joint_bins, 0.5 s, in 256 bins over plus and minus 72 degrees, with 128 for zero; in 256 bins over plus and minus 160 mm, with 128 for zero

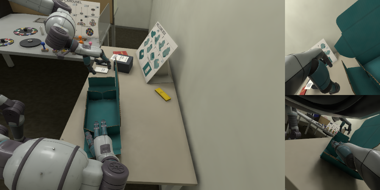R joints 77 28 -40 32 101 -99 -109, 771 -314 730, -13 32 -94, -19 92 33, 35, tips 73 128 92, 37 179 117, 7 188 128. L joints 79 38 -77 118 4 -93 84, 711 94 883, 32 13 -94, -92 -20 -34, 44, tips 22 -14 154, 22 -101 155, 8 -55 93. Torso joints 463. Base. Camera 871 -649 1384, 9 74 -67, 99 -2 11

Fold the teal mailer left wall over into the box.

128 128 128 129 128 128 128 41 127 129 128 128 127 129 128 129 127 123 127 124 122 121 134 133 89 128 127 127 127 127 128 128 128 128 128 128 128 128
